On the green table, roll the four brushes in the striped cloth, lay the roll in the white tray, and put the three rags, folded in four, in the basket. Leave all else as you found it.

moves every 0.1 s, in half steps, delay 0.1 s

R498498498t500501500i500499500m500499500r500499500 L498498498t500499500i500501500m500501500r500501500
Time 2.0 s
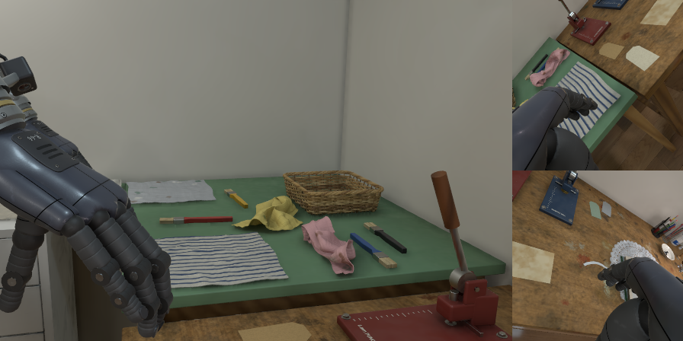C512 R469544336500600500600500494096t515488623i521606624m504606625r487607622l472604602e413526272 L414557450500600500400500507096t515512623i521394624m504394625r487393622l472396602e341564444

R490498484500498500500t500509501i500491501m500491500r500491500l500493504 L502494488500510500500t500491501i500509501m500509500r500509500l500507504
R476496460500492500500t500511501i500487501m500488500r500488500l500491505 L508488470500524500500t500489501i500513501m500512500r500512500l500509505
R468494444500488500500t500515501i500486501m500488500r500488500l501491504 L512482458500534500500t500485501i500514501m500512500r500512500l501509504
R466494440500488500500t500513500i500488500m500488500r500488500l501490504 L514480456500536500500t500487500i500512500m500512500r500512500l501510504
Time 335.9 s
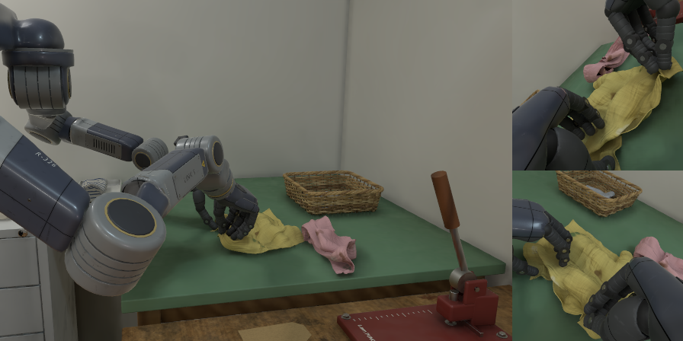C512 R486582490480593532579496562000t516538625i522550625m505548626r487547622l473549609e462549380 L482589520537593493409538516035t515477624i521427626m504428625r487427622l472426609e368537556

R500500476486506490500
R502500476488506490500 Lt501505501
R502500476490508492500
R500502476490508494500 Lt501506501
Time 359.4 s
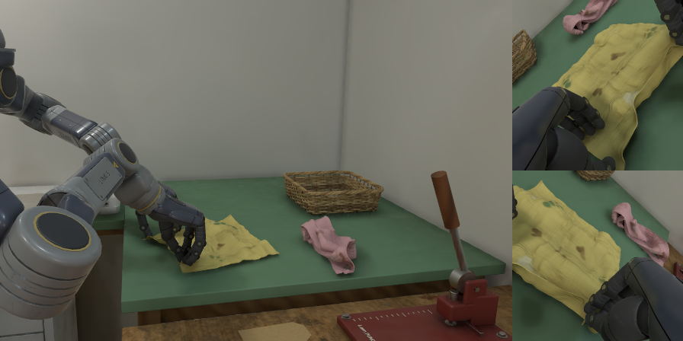C512 R467588467505599511586490550000t515541624i522551626m503546625r487547622l473549609e446551369 L448591506506600495401505488035t515478624i521428625m504428625r487428622l472425609e362532560

Li500504500m500505500l500505500
Lt500496500i500504500m500505500r500506500l500505500
Lt501495500i500504500m500505500r500506500l500505500
Li500504500m500505500r500506500l500505500
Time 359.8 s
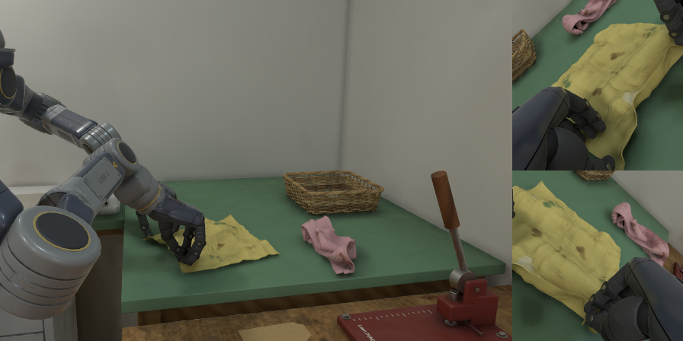C512 R467588467506599511586490550000t515541624i522551626m503546625r487547622l473549609e446551369 L448591506505600495401505488028t514477625i521433625m504433625r487434622l472431609e363531560

Lt501499500i500504500m500505500r500506500l500505500
Li500504500m500505500r500506500l500505500
Li500505500m500505500r500506500l500505500
Li500505500m500505500r500506500l500505500
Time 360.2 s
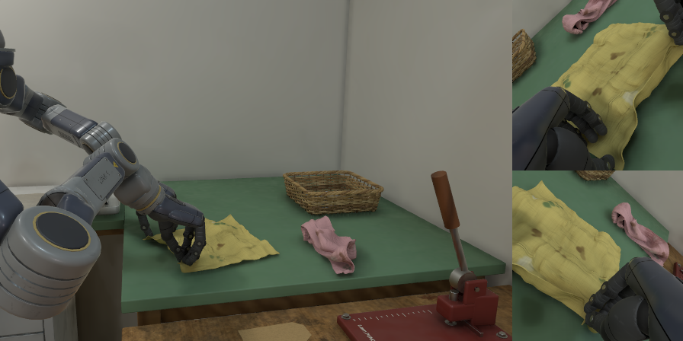C512 R467588467506599511586490550000t515541624i522551626m503546625r487547622l473549609e446551369 L448591506505600495401504488022t514476624i521438625m504440626r487442622l472437609e363531560

Li500505500m500506500r500506500l500505500
Li500505500m500506500r500506499l500505500
Li500505500m500506500r500506499l501505500
Li500505500m500506500l501505500
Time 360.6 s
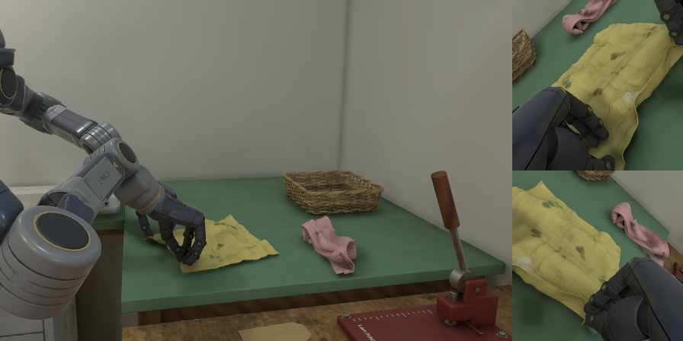C512 R467588467506599511586490550000t515541624i522551626m503546625r487547622l473549609e446551369 L448591506505600495401505488016t514476624i521444625m504446626r487449622l472444609e363531560

Li500505500m500505500l500505500
Li500506499l500504500
Lt500494499i500502499
Lt502479496i499508497m500504498
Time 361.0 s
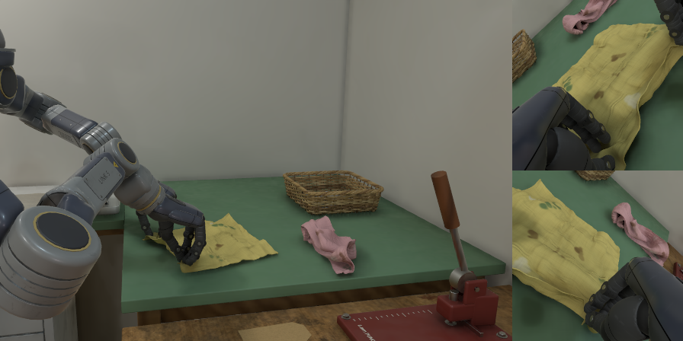C512 R467588467506599511586490550000t515541624i522551626m503546625r487547622l473549609e446551369 L448591506505600495401505488009t515476624i521451625m504453626r487453621l472450609e363532560

Lt504465488i498514493m501508495
Lt505461482i498517491m501510494
Lt505463483i498518491
Lt504464483
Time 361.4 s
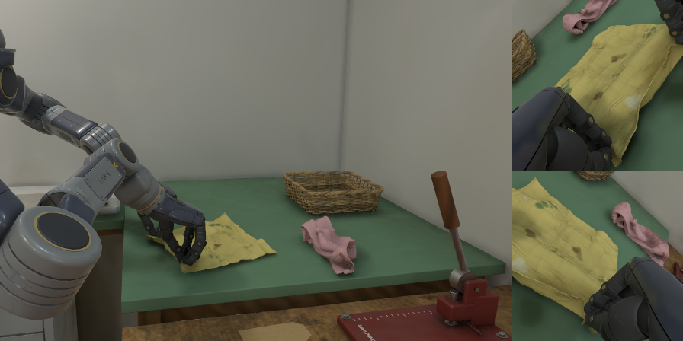C512 R467588467505599511586490550000t515541624i522551626m503546625r487547622l473549609e446551369 L448591506505600496401505488000t516466623i522455624m505455624r487453621l472451609e362532560

Li497520489
Lt503465482
Lt503465482i497522488
Li497523488
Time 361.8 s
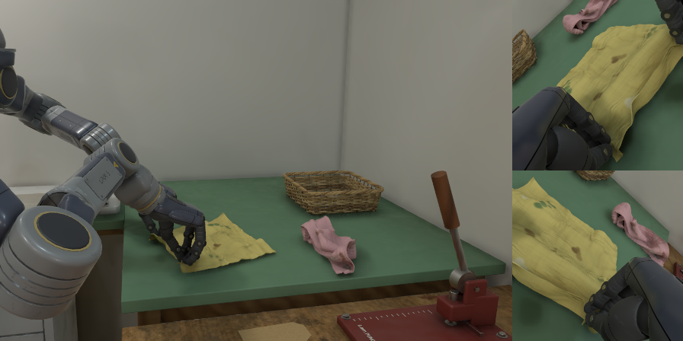C512 R467588467505599511586490550000t515541624i522551626m503546625r487547622l473549609e446551369 L448592506506600496401505488000t517463623i521451625m505456624r487453621l472451609e362532560

L498504498e504494502
L500496500e506490502
L500488502
L502484502t502471484
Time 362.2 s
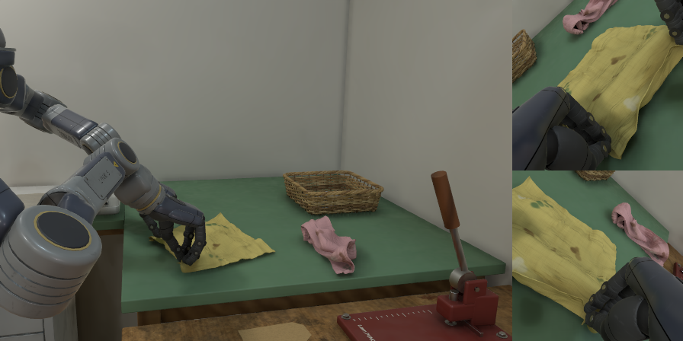C512 R467588467506599511586490550000t515541624i522551626m503546625r487547622l473549609e446550369 L448591506506600495401505488000t518458622i521453625m505456624r487454621l472451609e363531561

L502480502
L502478502
L502480502
L502480502
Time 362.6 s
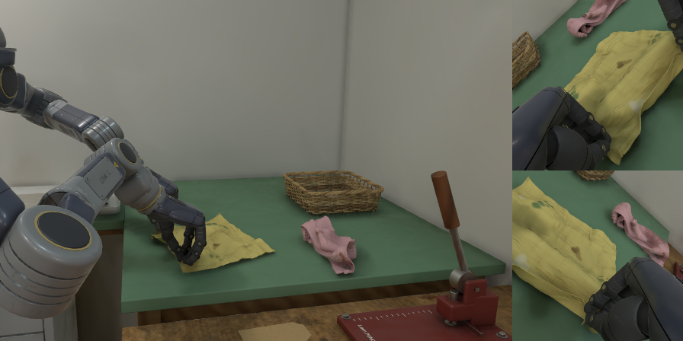C512 R467588467505599511586490550000t515541624i522551626m503546625r487547622l473549609e446550369 L449587508506600495401505488000t517457621i522451625m505457624r487454621l472451609e363527562

L502480502
hold
hold
hold
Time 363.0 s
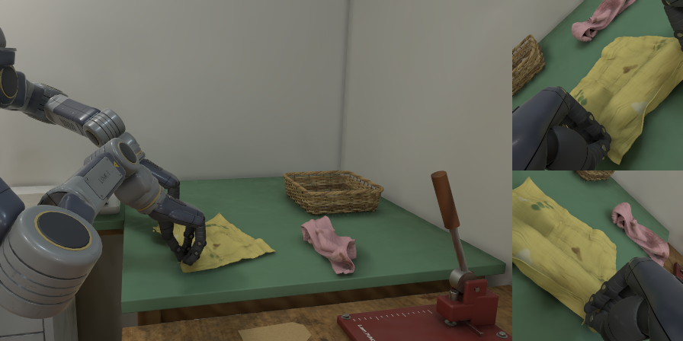C512 R467588467505599511586490550000t515541624i522551626m503546625r487547622l473549609e446550369 L450584508506600495401505488000t517457621i522451625m505457624r487454621l472451609e363525562

L498498498
R500496498 L500496498
R504486496500502500500 L508490502500502498500
R510474494 L516482506
R512468492500504500500 L520478508500502496500
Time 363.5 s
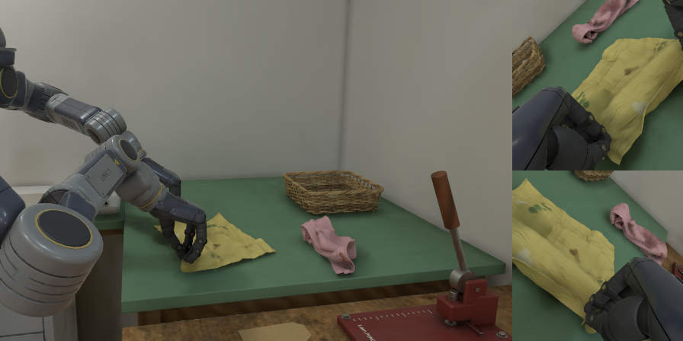C512 R468586466505599510587490549000t515541624i522551626m503546625r487547622l473549609e446550369 L451583509506600495401506489000t517457621i522451625m505457624r487454621l472451609e364525562

R512468492502504500500 L520476506500502496500
R512468492502504500500 L518476506500502496500e508482504
R512468490500504498500 L520476506500502496500e508478506
R512468492500504498500 L520478506498502496500e510482502
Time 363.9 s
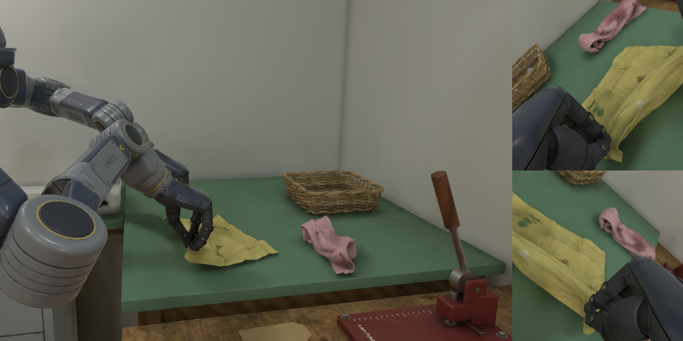C512 R471579465506599511588490546000t515541624i522551626m503546625r487547622l473549609e448548369 L456578510509599495401508490000t517457621i522451625m505456624r487454621l472451609e365521563

R512468492 L520476506498502496500e508484502
R518462494500502500500 L522470506e512478504
R524458496 L526462504
R526458496t505535480 L528458502
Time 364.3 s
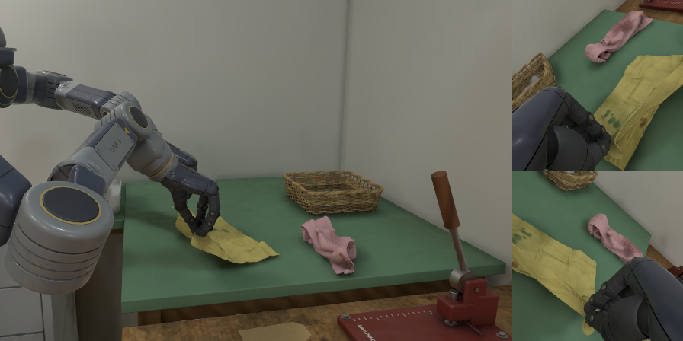C512 R476570464506599511589489545000t515542624i522551626m503546625r487547622l473549609e451543370 L462571512511599493401510492000t517457621i522451625m505456624r487454621l472451609e369515564

R526458496i496476488e514472502 L526456502502500500500
R526458496e514470502 L526456502
R526456496e514470502 L526456504
R526456496 L526456504
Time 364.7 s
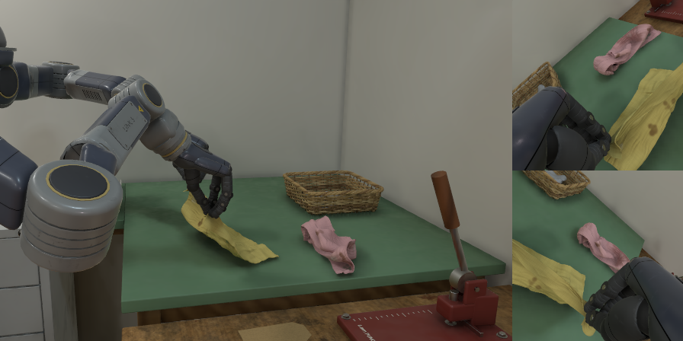C512 R482561464506599511589489545000t516542623i522552626m503546625r487547622l473549609e454536371 L468562512511599494401510492000t517457621i522451625m505456624r487454621l472451609e375509563

R526456496 L526456504
R526458494 L526456502e526474494
R526458494 L528456502e522472496
R528456496 L528458504e520474496
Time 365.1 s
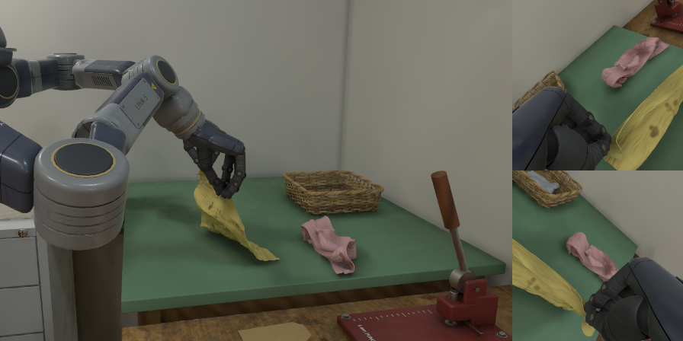C512 R487553464506599511589490545000t516543623i522552626m503546625r487547622l473549609e455532372 L473553513511599494401510492000t517457621i522451625m505456624r487454621l472451609e378505563

R526456496 L526458504e522480494
R524456496 L522456504e518476494
R520456496 L518456502
R518456496 L516454502
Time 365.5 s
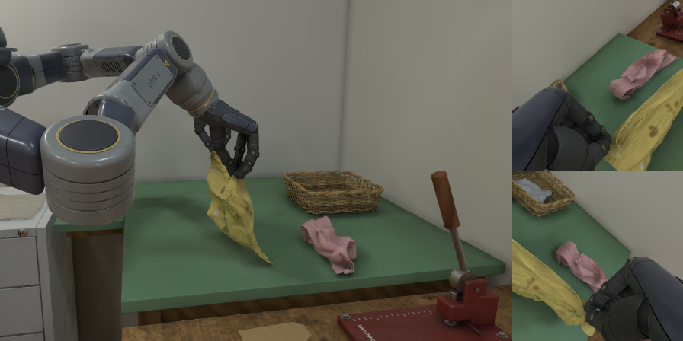C512 R492543465506599511589489545000t516543623i522552626m503547625r487547622l473549609e458525374 L480543513511599494401510492000t517457621i522451625m505456624r487454621l472451609e384498561

R518456494 L516456504
R520456494 L516456502e520498494
R518456496 L516456502e524508494
R518456496 L516456504e522504494
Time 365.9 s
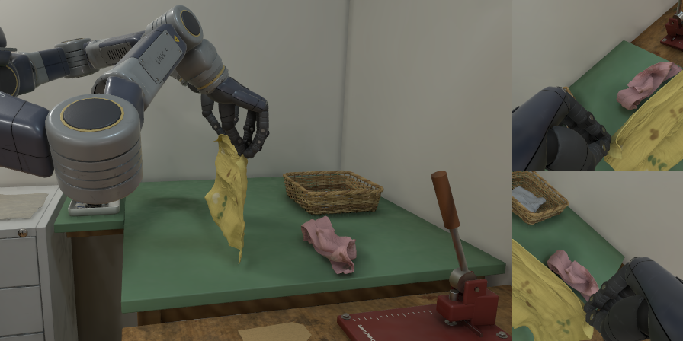C512 R496534464506599511589489545000t516543623i522552626m503547626r487547622l473549609e459521376 L483535513511599493401510492000t517457621i522451625m505456624r487454621l472451609e386496560

R518456496 L516456504e526506492
R520456496 L516456502e526506492
R518458496 L514460504e522500492
R510474496 L508474504
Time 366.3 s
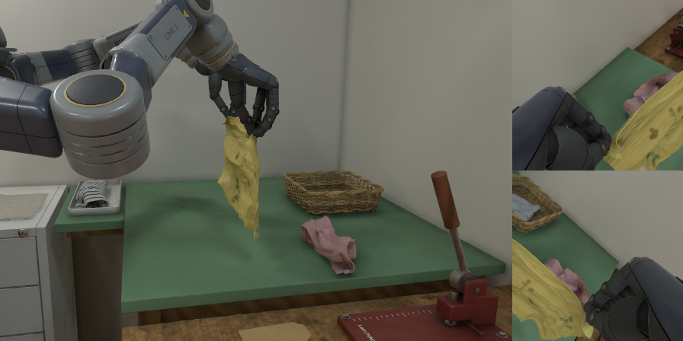C512 R500525465506599511589490545000t516543623i522552626m503547626r487547622l473549609e460515378 L487525513511599493401510492000t517457621i522451625m505456624r487454621l472451609e392497558

L500490502
hold
hold
hold
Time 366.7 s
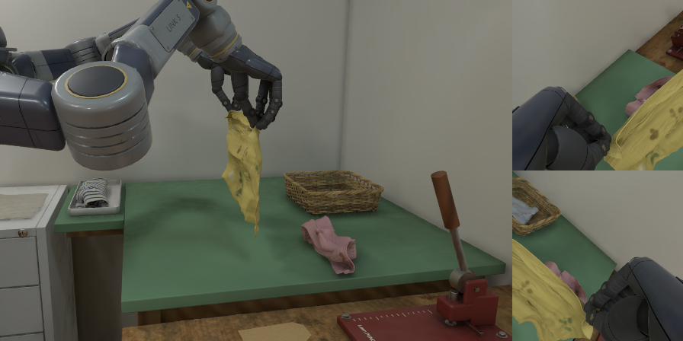C512 R501523465506599511589489545000t516543623i522552626m503547626r487547622l473549609e460513379 L488523514511599493401510492000t517457621i522451625m505456624r487454621l472451609e393497558

hold
R500500494
hold
hold
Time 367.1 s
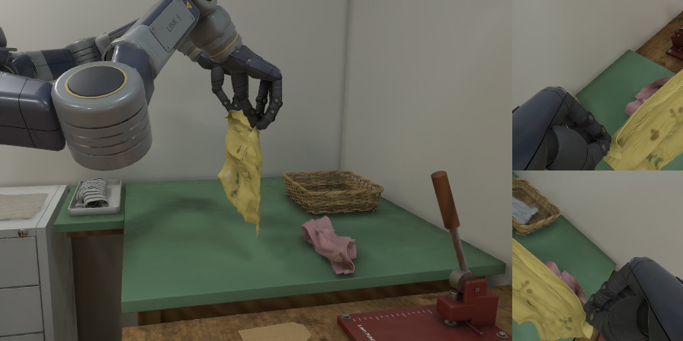C512 R501523465506599511589489545000t516543623i522552626m503547626r487547622l473549609e460513379 L488523514511599493401510492000t517457621i522451625m505456624r487454621l472451609e393497558

R500500496
hold
hold
hold
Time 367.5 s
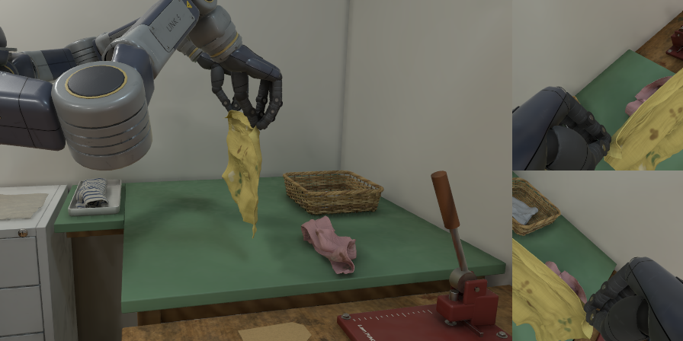C512 R501523465506599511589489545000t516543623i522552626m503547626r487547622l473549609e460513379 L488523514511599493401510492000t517457621i522451625m505456624r487454621l472451609e393497558

hold
hold
hold
hold
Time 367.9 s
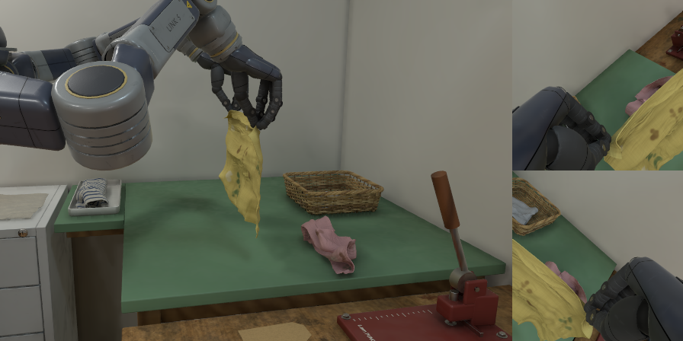C512 R501523465506599511589489545000t516543623i522552626m503547626r487547622l473549609e460513379 L488523514511599494401510492000t517457621i522451625m505456624r487454621l472451609e393497558

hold
hold
hold
hold
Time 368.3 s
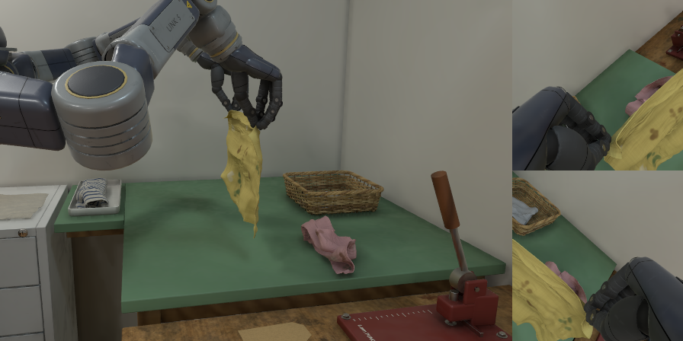C512 R501523465506599511589489545000t516543623i522552626m503547626r487547622l473549609e460513379 L488523514511599494401510492000t517457621i522451625m505456624r487454621l472451609e393497558

hold
hold
hold
hold
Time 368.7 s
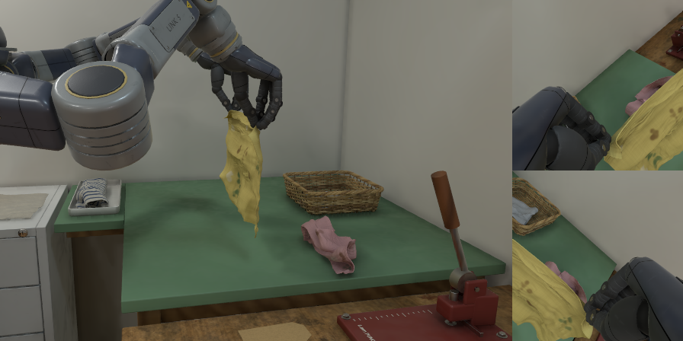C512 R501523465506599511589489545000t516543623i522552626m503547626r487547622l473549609e460513379 L488523514511599494401510492000t517457621i522451625m505456624r487454621l472451609e393497558

hold
hold
R522504496 L518504502502500498500
R542506498500500498500 L540506504
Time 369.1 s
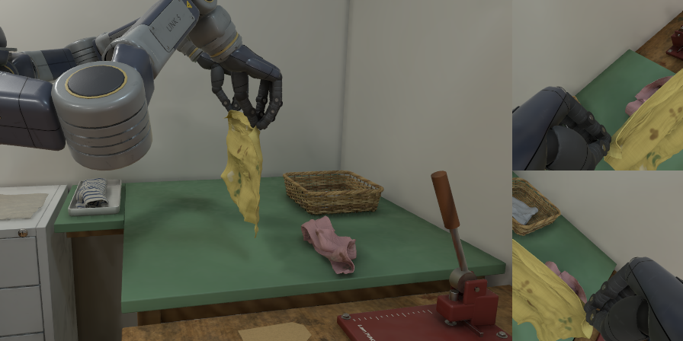C512 R501523465506599511589489545000t516543623i522552626m503547626r487547622l473549609e460513379 L488523514511599494401511492000t517457621i522451625m505456624r487454621l472451609e393497558

R552510498502500496500e500502504 L550510504500498498500
R552510498e500498504 L550510502502498496500
R550508498502502496500 L548508502502500496500
R544508500 L544508502
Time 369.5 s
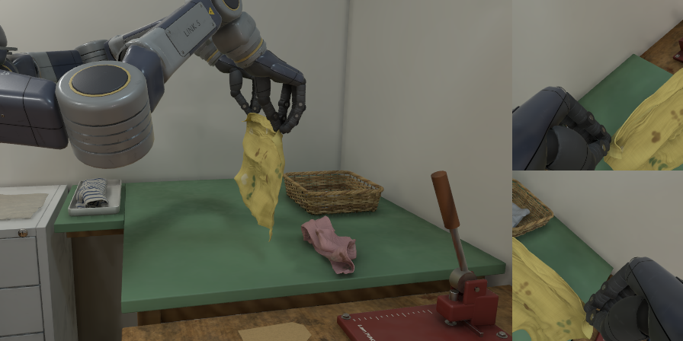C512 R514525466508599513589487545000t516543623i522552626m503547626r487547622l473549609e460512381 L501525514514599494401513492000t517457621i522451625m505456624r487454621l472451609e402499554

R530518500 L530518502
R516528498500500498500 L512528502502498498500
R506532498 L504530502e498512502
R500530496 L500530502
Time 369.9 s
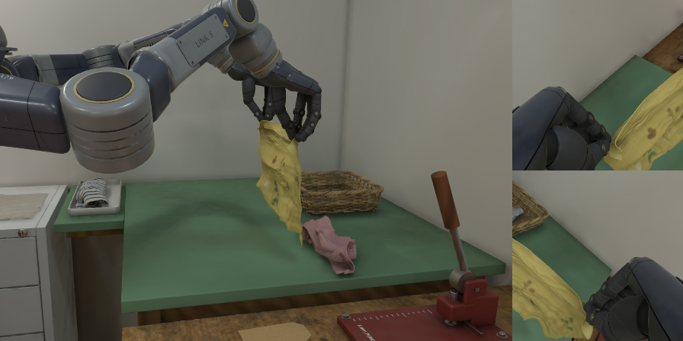C512 R518529466509599513588486545000t516543623i522552626m503547626r487547622l473549609e460514382 L505529515514599494401514492000t517457621i522451625m505456624r487454621l472451609e405501553

R490526494 L488526498
R478524492 L474526494500500500500
R470524490 L468524492
R466524490e496516482 L468524494
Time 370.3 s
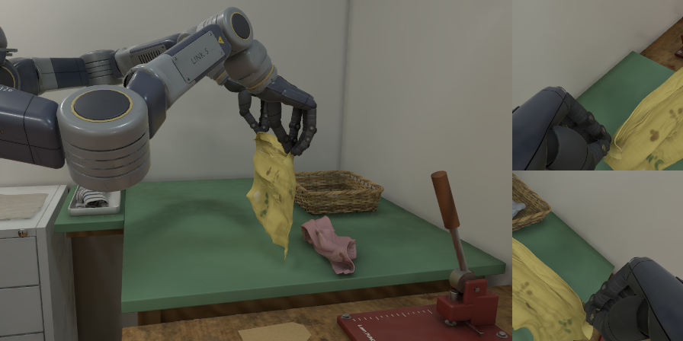C512 R515536465509599513588486545000t516543623i522552626m503547626r487547622l473549609e459520379 L502536514515599494401514492000t517457621i522451625m505456624r487454621l472451609e401504555

R468524488e494516478 L468524492
R470524490e494518482 L468524492
R468524490 L466524490
R464524490498500502500 L464524492500500502500
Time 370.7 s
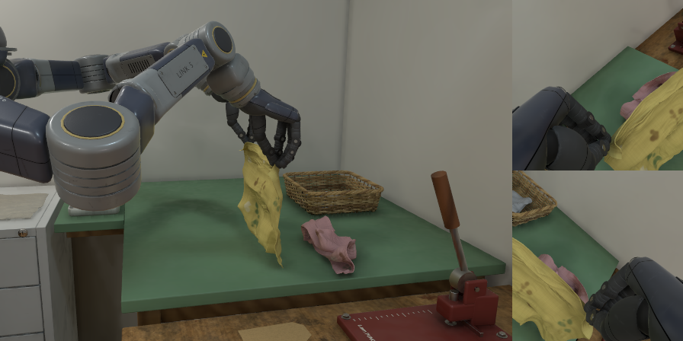C512 R508541464509599513588486545000t516543623i522552626m503547626r487547622l473549609e458524375 L495541512515599494401514492000t517457621i522451625m505456624r487454621l472451609e397507557

R462524488 L462524492
R462524488 L462524492500500502500e480508510
R464524488498500502500 L462524490e482504508
R464524488 L462524490502500502500
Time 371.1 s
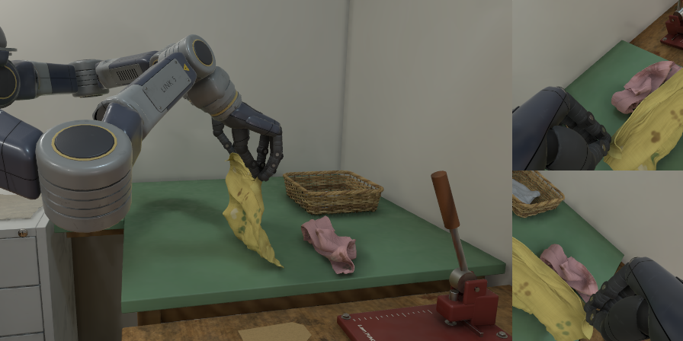C512 R501546462509599512588487545000t516543623i522552626m503547626r487547622l473549609e457528372 L488546510514599494401513492000t517457621i522451625m505456624r487454621l472451609e393509559

R464524490 L462524492500500504500
R464524490500500502500e490516484 L464524492
R464524488e490512484 L464524492
R462524488498500502500 L462524490502500502500
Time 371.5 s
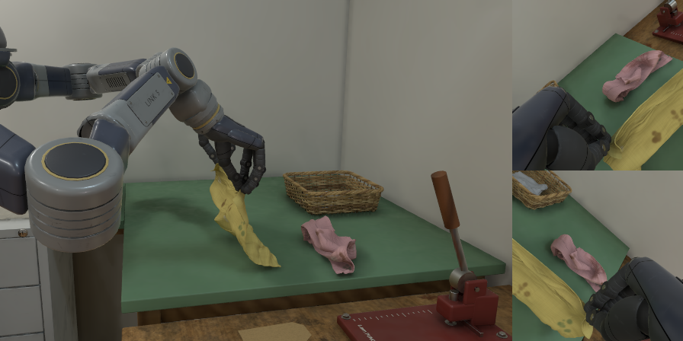C512 R494552460507599512589488545000t516543623i522552626m503547626r487547622l473549609e455532369 L481552508512599493401512492000t517457621i522451625m505456624r487454621l472451609e388511560

R462524488498500504500 L462524490
R464522490 L462520490500500502500
R464520490498500502500 L462520492500500504500
R464520488498500502500 L462522492
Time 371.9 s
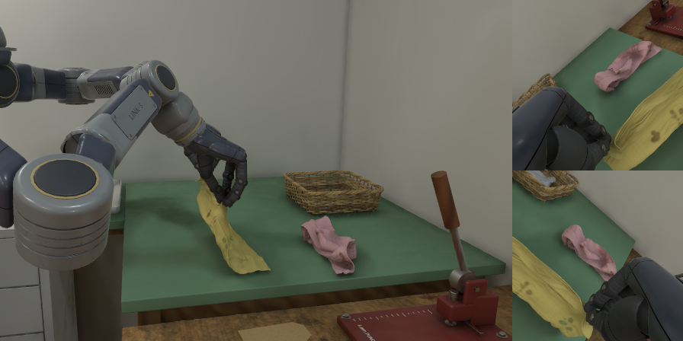C512 R486557458506599511589490545000t516543623i522552626m503547626r487547622l473549609e453536366 L473557506511599494401510492000t517457621i522451625m505456624r487454621l472451609e384514562

R462520488498500502500 L464520490500500502500e482508504
R462520488 L464520490500500504500e484504504
R464520488498500502500 L462520492e486506500
R466520490 L464518492e484510500
